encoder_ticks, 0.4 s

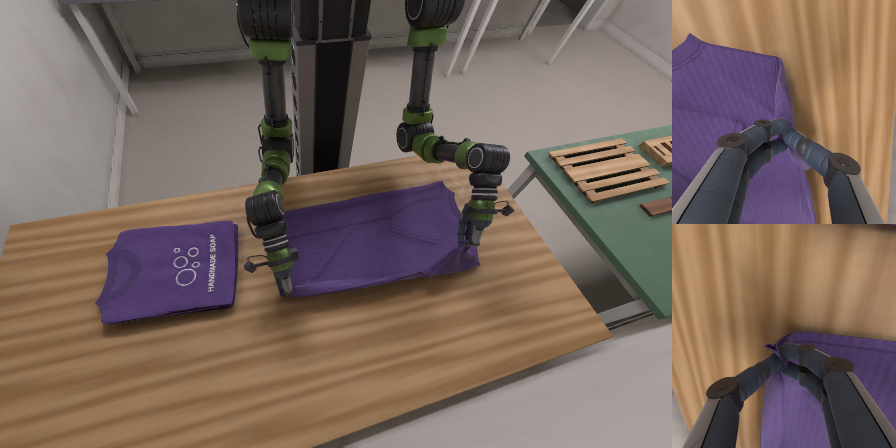R joints 15 4 112 18 -62 158, 591 -312 865, 29 0 -96, -95 -10 -28, 0, tips 0 -9 145, 12 5 146, -12 4 146. L joints 1 13 115 14 -78 161, 613 203 937, 22 0 -97, 92 -34 21, 0, tips 0 8 145, 12 -4 147, -12 -2 146. Torso joints 571. Base. Camera 892 -325 1663, -49 22 -84, 29 95 8
2216,2097,3322,2257,1337,3850,0,0,-9,145,12,5,146,-12,4,146,2060,2201,3356,2207,1166,3880,0,0,8,145,12,-4,147,-12,-2,146,571,0,0,2048

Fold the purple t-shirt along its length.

2226,2056,3356,2286,1387,3825,0,0,22,125,12,-18,133,-12,-19,133,2061,2123,3456,2207,1176,3875,0,0,-23,125,12,22,131,-12,22,132,571,0,0,2048
